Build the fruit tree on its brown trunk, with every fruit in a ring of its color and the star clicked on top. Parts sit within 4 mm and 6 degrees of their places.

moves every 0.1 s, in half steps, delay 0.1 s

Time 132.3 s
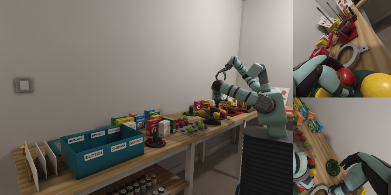C508 R678513667500600500417500556055t513505604i518573605m503573605e754503688 L674589664500600500468500405046t512493605i518435606m503434606e637522579

Lt500502500i500498500
Lt500502500i500497500m500497500
Lt500504500i500492500m500494500
Lt500503500m500494500
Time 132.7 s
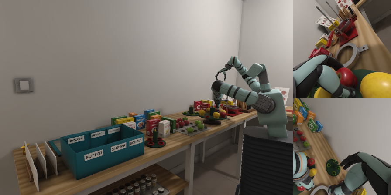C508 R678513667500600500417500556055t513505604i518573605m503573605e754503688 L674590664499600500468500405051t513495605i518432606m503431605e637522579

Lt500501500
L501496494t500498500
Lt500498500
hold
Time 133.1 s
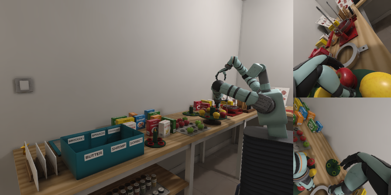C508 R678513667500600500417500556055t513505604i518573605m503573605e754503688 L674590664499600500468500405058t513497605i518426606m503426605e637522579

hold
L502478496t500503500i500497500m500497500
L500458497
L492436494
L481418487t500501500
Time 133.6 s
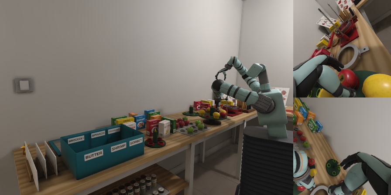C508 R678513667500600500417500556055t513505604i518573605m503573605e754503688 L674586664499600500468500405061t513498605i518424606m503424606e637520578

L465418477
L446430470
L423450458e464496444
L405470449e459506438
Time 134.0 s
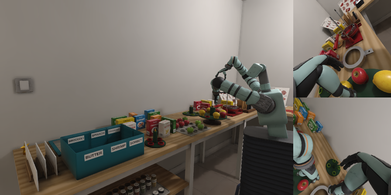C508 R678513667500600500417500556055t513505604i518573605m503573605e754503688 L666569660499600500468500405063t513499605i518423606m503423605e633515570

L397484445
L393494444
L392502442
L394506442
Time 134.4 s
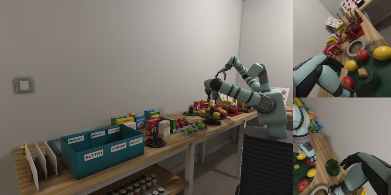C508 R678513667500600500417500556055t513505604i518573605m503573605e754503688 L644566649500600501468500405063t513499605i518423606m503423605e624518555

L393508444e476530450
L393514444e481530459
L396522444e483534464
L398528447
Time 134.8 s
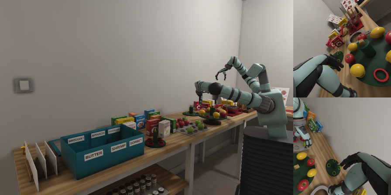C508 R678513667500600500417500556055t513505604i518573605m503573605e754503688 L620568637500600501468500405063t513499605i518423606m503423605e618525543

L404540450
L412548454
L428558461
L449562470
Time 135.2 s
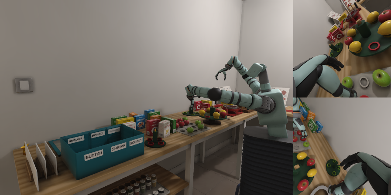C508 R678513667500600500417500556055t513505604i518573605m503573605e754503689 L598577626500600501467501405063t513499605i518423606m503423605e615534536

L469558482
L484550490e498526510
L496536495
L500522497
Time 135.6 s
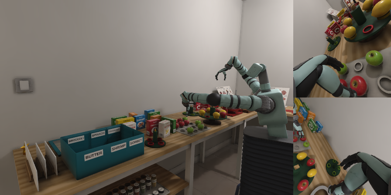C508 R678513667500600500417500556055t513505604i518573605m503573605e754503688 L589591621500600500468500405063t513499605i518423606m503423605e614542536

L502510499500500500500
hold
hold
hold
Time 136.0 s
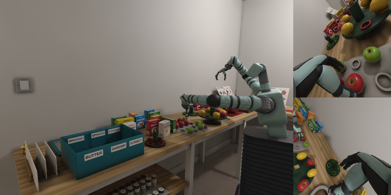C508 R678513667500600500417500556055t513505604i518573605m503573605e754503688 L589594621500600500468500405063t513499605i518423606m503423605e614543536

hold
hold
hold
L503496500
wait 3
L503514497
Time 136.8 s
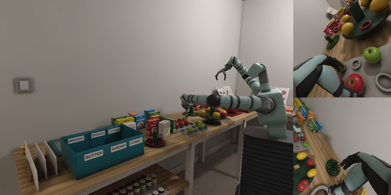C508 R678513667500600500417500556055t513505604i518573605m503573605e754503688 L589594621500600500468500405063t513499605i518423606m503423605e614543536

L503532497
L502542499
L502544499t500498500i500501500m500503500
L502536499t500496500i500503500m500505500
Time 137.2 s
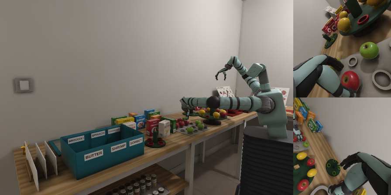C508 R678513667500600500417500556055t513505604i518573605m503573605e754503688 L589602621500600500468500405063t513499605i518423606m503423605e614547537

L502522499t500496500
L503508497t500496500i500503500m500505500
L503500497t500496500i500503500m500505500
Lt500496500i500503500m500505500
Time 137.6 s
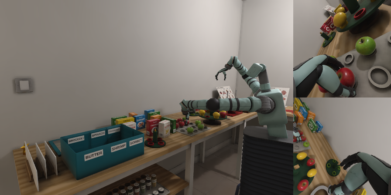C508 R678513667500600500417500556055t513505604i518573605m503573605e754503688 L589607621500600500468500405054t513494605i518426606m503429605e614550537

Lt500496500i500503500m500505500
Lt500501500i500503500m500505500
Li500504500m500500499
hold
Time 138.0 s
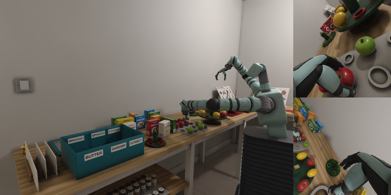C508 R678513667500600500417500556055t513505604i518573605m503573605e754503688 L589607621500600500468500405050t513494605i518430606m503433606e614551537

Li500504500
Li500505500
hold
Lt500497500i500502499
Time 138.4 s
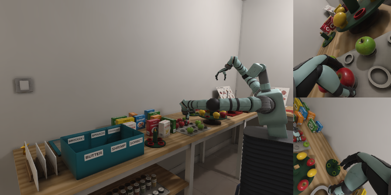C508 R678513667500600500417500556055t513505604i518573605m503573605e754503688 L589607621500600500468500405049t513495605i518433606m503432605e614551537

Lt500492500i500504499m500502500
Lt500488499i500506499m500503500
Lt501488499i500507499
Lt501488499i499509499m500505500
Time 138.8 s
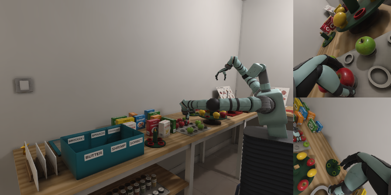C508 R678513667500600500417500556055t513505604i518573605m503573605e754503688 L589607621500600500468500405046t513492605i518434605m503432605e614551537

L502494499i499510499
L503480500
L506462501
L518442500500502500500e499468498
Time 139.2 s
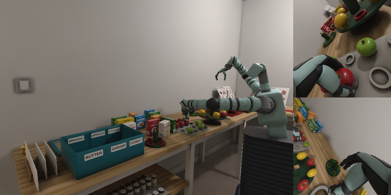C508 R678513667500600500417500556055t513505604i518573605m503573605e754503688 L589605621500600500468500405045t513492604i518435605m503433605e614550537

L537428503500508500500e500458497
L562426508500512500500e502458496
L584432513500514500500e503460497
L599442516500516500500
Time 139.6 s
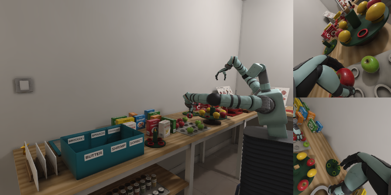C508 R678513667500600500417500556055t513505604i518573605m503573605e754503688 L599590623499600500462500408045t513492604i518435605m503433605e614541535

L606454518499518498500
L609468518499516498500
L606478518502516499500
L597492516500514497500
